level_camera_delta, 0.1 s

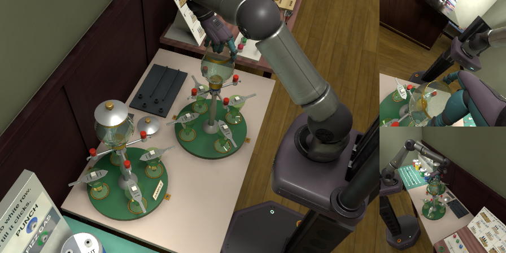R 120 879 958, 0 100 0, 79 0 -62, 94, tips 16 -9 124, 23 99 126, 7 103 126, -10 42 57, -22 41 51. Base. Camera 1335, 2 81 59, 100 -2 0

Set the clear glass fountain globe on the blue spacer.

R500500500500430500502t499496499i501506499m500503500r500498506l501499504
